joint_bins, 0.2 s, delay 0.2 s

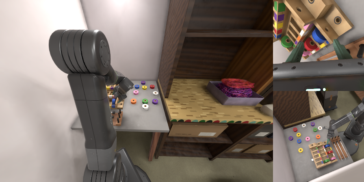R joints 37 24 96 43 45 15, 473 -233 114, 57 18 -80, -80 -13 -59, 72. Torso joints 469. Base. Camera -97 -50 619, 66 -45 -60, -56 -83 0

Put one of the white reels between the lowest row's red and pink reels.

142 128 131 134 124 83 168 128 128 128 128
